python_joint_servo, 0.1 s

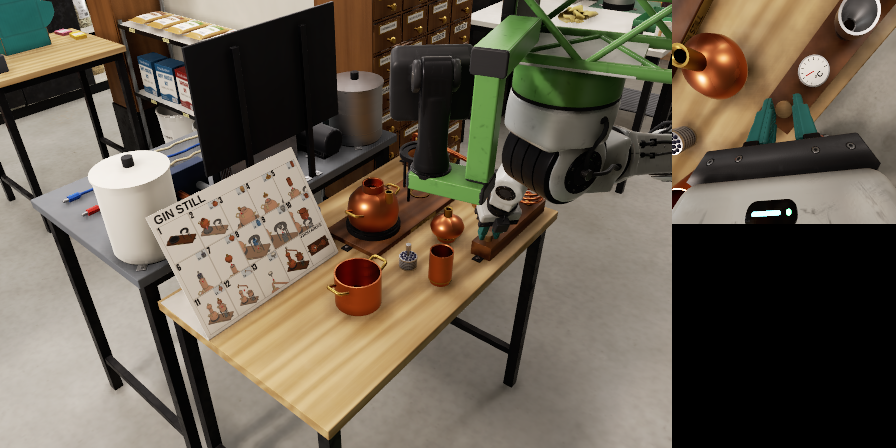R joints 124 76 -116 105 -133 53 55, 510 -425 61, 24 -35 -91, -82 -57 0, 26. Torso joints 439. Base. Camera 215 800 921, 43 -71 -56, -87 -50 -4
arm.servo_j([2.158, 1.322, -2.025, 1.835, -2.327, 0.929, 0.953])
arm.gripper.move(0.026)
torso.move(0.439)
base.move(0.000, 0.000, 0.000)

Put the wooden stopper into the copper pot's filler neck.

arm.gripper.move(0.000)
